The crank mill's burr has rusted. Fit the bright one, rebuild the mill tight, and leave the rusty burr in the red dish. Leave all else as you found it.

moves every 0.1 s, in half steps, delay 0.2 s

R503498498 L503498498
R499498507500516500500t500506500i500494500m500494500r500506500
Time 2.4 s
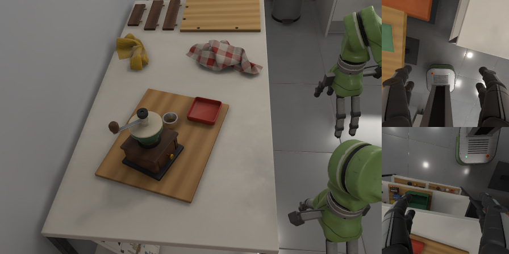C549 R581674408500600500511500401126t518426647i518574647m482574647r482426647e645639374 L553674321500600500489500599126t518574647i518426647m482426647r482574647e622627290

R495498519500538500500t500512500i500489500m500489500r500511500
R489496534500560500500t500511500i500489500m500489500r500511500 L502500499
R487494542500574500500t500509499i500489499m500489499r500511499
R486490549500586500500t500506500i500489500m500489500r500511500
R484486553502594499500t500505500i500489500m500489500r500511500
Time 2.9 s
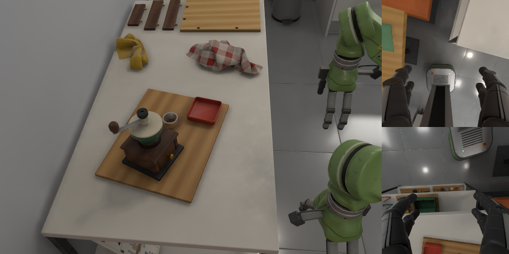C549 R579673413500600500480500402109t518438647i518562647m482562647r482438647e642639376 L553674321500600500489500599126t518574647i518426647m482426647r482574647e622627290

R483480555503600501500t500505500i500488500m500488500r500512500
R482476558503606501500t500507500i500489500m500489500r500511500
R483472563501612502500t500508500i500489500m500489500r500511500
R481468564501614502500t500508500i500488500m500488500r500512500
R481462564503614501500t500509500i500488500m500488500r500512500
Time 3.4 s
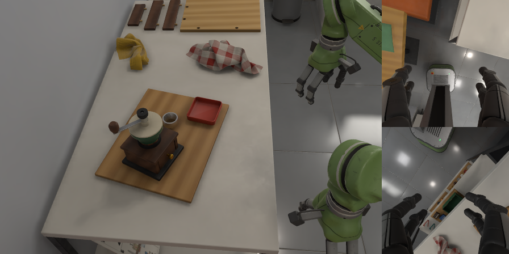C549 R575670428501600500411500454083t518447647i518546647m482546647r482454647e633635385 L553674321500600500489500599126t518574647i518426647m482426647r482574647e622627290

R482458561503612501500t500509500i500488500m500488500r500512500
R482454558501608502500t500509500i500489500m500489500r500511500
R484452557501604502500t500510500i500495500m500495500r500505500
R484450553503598501500t500512500i500496500m500496500r500504500
R486452549503590501500t500508500
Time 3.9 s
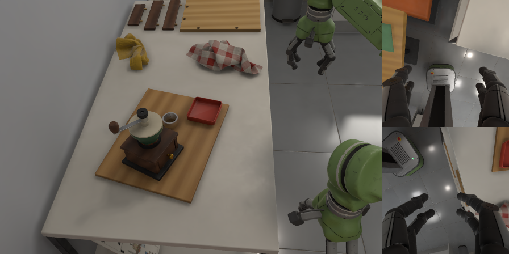C549 R569660445500600499413501550053t518461647i518529647m482529647r482471647e624626396 L553674321500600500489500599126t518574647i518426647m482426647r482574647e622627290

R487456542501578502500t500508498i500484496m500484496r500516496
R490460535501568502500t500502500i500499500m500499500r500501500
R495472524503546501500t500505499i500494498m500494498r500506498
R499486510503522501500t500501501i500507502m500507502r500493502
hold
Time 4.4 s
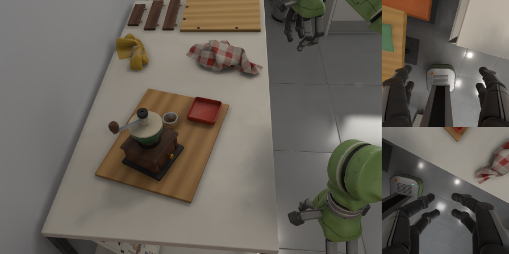C549 R565649457500600499468500595033t518472646i518521646m482521646r482479646e617615406 L553674321500600500489500599126t518574647i518426647m482426647r482574647e622627290

R502496496500500500500i500505501m500505501r500495501
hold
hold
hold
R503498498
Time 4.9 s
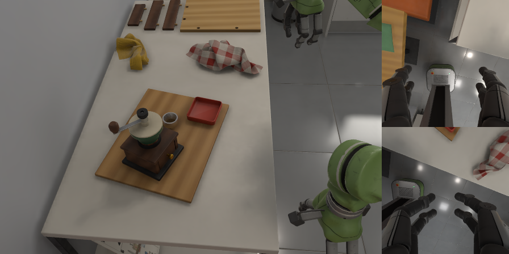C549 R565648458500600500473500596037t518473647i518527647m482527647r482474647e616613407 L553674321500600500489500599126t518574647i518426647m482426647r482574647e622627290

hold
R507496496
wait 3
B500500501
B504496508
B512488520
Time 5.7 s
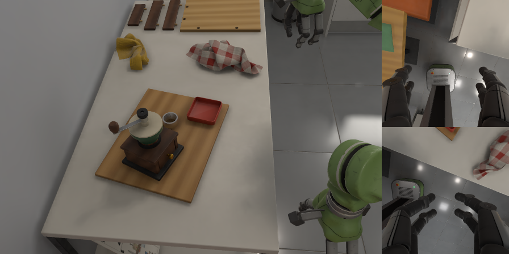C549 R565648457500600500472500596037t518473647i518527647m482527647r482473647e617613407 L553674321500600500489500599126t518574647i518426647m482426647r482574647e622627290

B521479536
B529472550
B536467561
B541462569
B544460574
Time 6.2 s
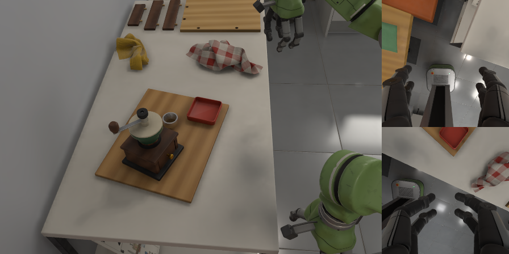C549 R546647452500600500464500593037t518473647i518527647m482527647r482473647e600613407 L546673315500600500480500598126t518574647i518426647m482426647r482574647e616627291

B544459576
B544461574
B540463569
B535467561
B528473550
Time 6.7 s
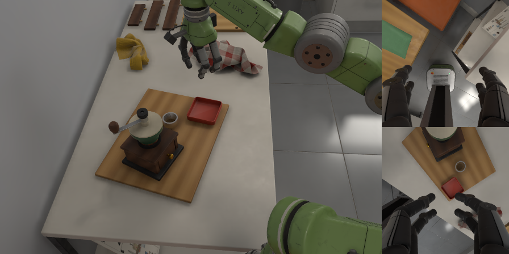C549 R489648429500600500441500580037t518473647i518527647m482527647r482473647e556613399 L525674297500600500455500589126t518574647i518426647m482426647r482574647e601627291

B521480537
B512488522
hold
hold
hold
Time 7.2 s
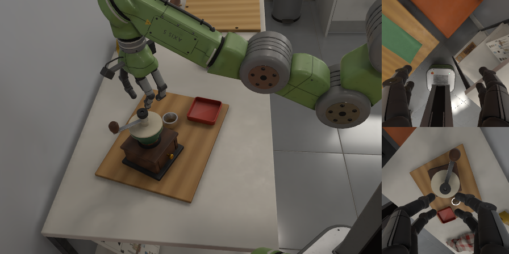C549 R458648406501600500428500570037t518473647i518527647m482527647r482473647e530613388 L515674282500600500441500581126t518574647i518426647m482426647r482574647e593627290

hold
hold
hold
L499500498
hold
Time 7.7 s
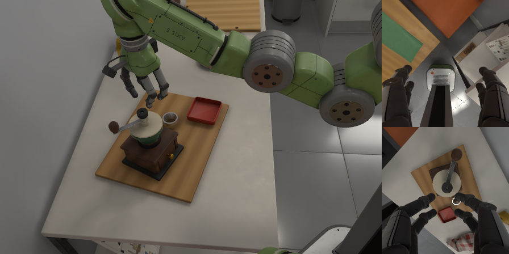C549 R460648406500600500428500570037t518473647i518527647m482527647r482473647e529613388 L517674282500600500441500580126t518574647i518426647m482426647r482574647e592627290

hold
hold
R503504498
R499514498
R499516498
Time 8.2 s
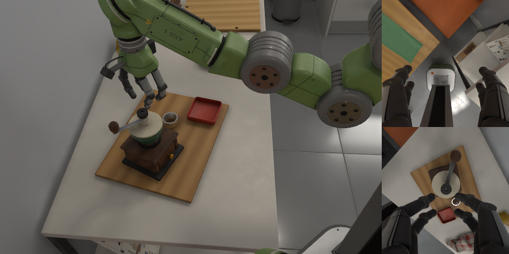C549 R460648406500600500428500570037t518473647i518527647m482527647r482473647e529613388 L517674282500600500441500580126t518574647i518426647m482426647r482574647e592627290

R500510500e498506501
Re500500500
hold
hold
R503498498
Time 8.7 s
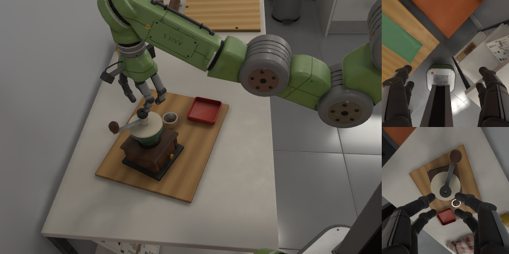C549 R459651406500600500428500570037t518473647i518527647m482527647r482473647e529615388 L516674282500600500441500580126t518574647i518426647m482426647r482574647e592627290

hold
hold
hold
hold
hold
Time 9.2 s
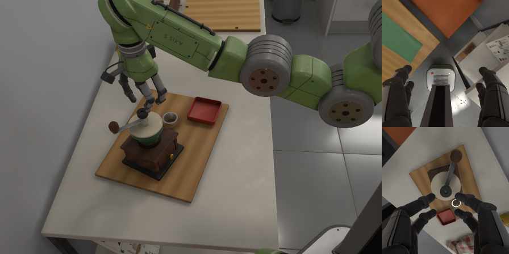C549 R459651406500600500428500570037t518473647i518527647m482527647r482473647e529615388 L516674282500600500441500580126t518574647i518426647m482426647r482574647e592627290

R503514501501502502500e500510500
R502532499t500503500i500497500m500497500r500503500e503518498
R502536499500502500500t500505500i500495500m500495500r500505500e502522499
R502528499t500505500
R503518501t500505500i500495500m500495500r500505500
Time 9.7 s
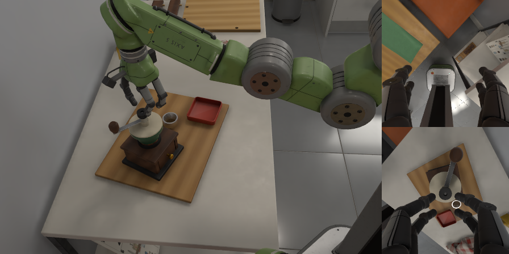C549 R459655406500600500429500570035t518475647i518526647m482526647r482475647e530617388 L516674282500600500441500581126t518574647i518426647m482426647r482574647e592627290

R504510500t500505500i500495500m500495500r500505500
R504504500t500505500i500495500m500495500r500505500
Rt500500499i500499500m500495500r500505500
Rt500499500m500495500r500505500
Rm500495500r500505500
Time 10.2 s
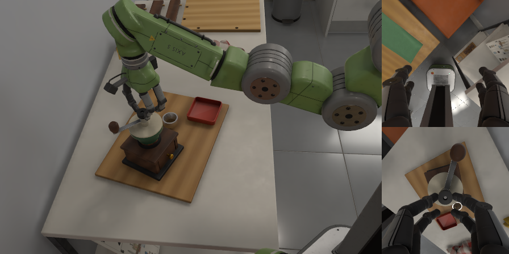C549 R459659406500600500429500570024t518480647i518521647m482518647r482482647e530620388 L516674282500600500441500581126t518574647i518426647m482426647r482574647e592627290

Rm500495500r500505500
Rm500495500r500505500
Rm500495500r500505500
Rm500495500r500505500
Rm500495500r500505500
